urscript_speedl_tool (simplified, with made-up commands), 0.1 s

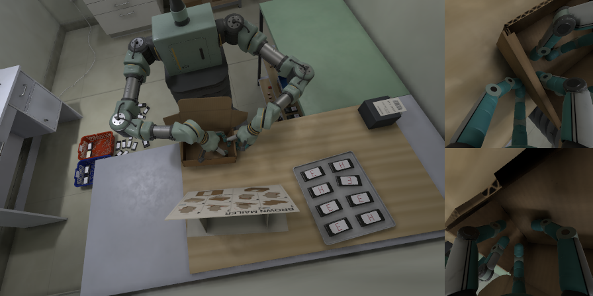R -118 895 425, 41 90 12, -54 13 83, 50, tips 0 -33 146, 28 16 146, -29 17 147. L -51 905 434, -52 85 -6, -85 -53 -9, 15, tips 0 37 145, 5 1 146, -4 0 146. Base. Camera 1785, -12 90 42, 99 13 0

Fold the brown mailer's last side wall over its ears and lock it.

right: speedl(in_tool([-0.035, -0.015, 0.023, 0.00, 0.00, 0.00]), a=5)
right: rq_move(165)
right: set_thumb([0.000, 0.000, 0.000])
right: set_index([0.000, 0.000, 0.000])
right: set_middle([0.000, 0.000, 0.000])
left: speedl(in_tool([0.000, 0.000, 0.000, 0.00, 0.00, 0.00]), a=5)
left: rq_move(186)
left: set_thumb([0.000, 0.000, 0.000])
left: set_index([0.000, 0.000, 0.000])
left: set_middle([0.000, 0.000, 0.000])
set_base([0.000, 0.000, 0.00])
